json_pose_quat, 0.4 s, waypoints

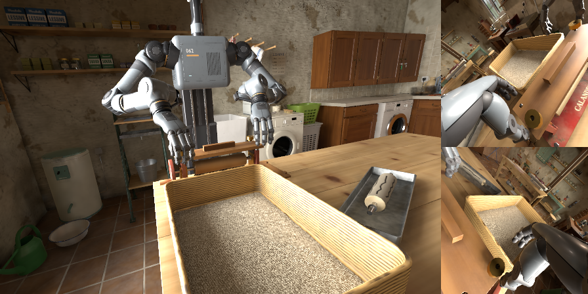R 551 -223 978, -1 -2 -100, 94 35 -1, 73, tips 16 2 124, 28 91 125, 6 91 125, -16 90 121. L 502 81 975, -1 1 -100, -94 35 1, 72, tips 16 -2 124, 28 -90 125, 6 -91 125, -17 -91 122. Base. Camera 1149 -296 1163, -91 31 -28, 34 94 -6
{"right": {"position": [0.551, -0.223, 0.978], "rotation": [0.002, 0.570, 0.822, -0.010], "gripper": 0.073, "thumb": [0.016, 0.002, 0.124], "index": [0.028, 0.091, 0.125], "middle": [0.006, 0.091, 0.125], "ring": [-0.016, 0.090, 0.121]}, "left": {"position": [0.502, 0.081, 0.975], "rotation": [0.000, 0.572, -0.820, -0.006], "gripper": 0.072, "thumb": [0.016, -0.002, 0.124], "index": [0.028, -0.090, 0.125], "middle": [0.006, -0.091, 0.125], "ring": [-0.017, -0.091, 0.122]}, "base": [0.000, 0.000, 0.000]}

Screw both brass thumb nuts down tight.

{"right": {"position": [0.536, -0.199, 0.977], "rotation": [-0.002, 0.566, 0.824, -0.008], "thumb": [0.016, 0.002, 0.123], "ring": [-0.016, 0.090, 0.122]}, "left": {"position": [0.521, 0.053, 0.976], "rotation": [0.000, 0.576, -0.818, -0.001], "gripper": 0.073, "ring": [-0.016, -0.091, 0.122]}}
